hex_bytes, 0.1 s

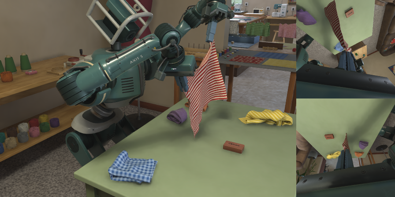R 114 300 895, 30 87 40, -89 11 44, 2. L 226 168 1065, -21 85 -48, 34 -40 -85, 2. Base. Camera 1362, -1 35 94, 100 2 0

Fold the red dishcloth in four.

83181F79A83D890814FF78207BE84F7D17F1762FF8800800800
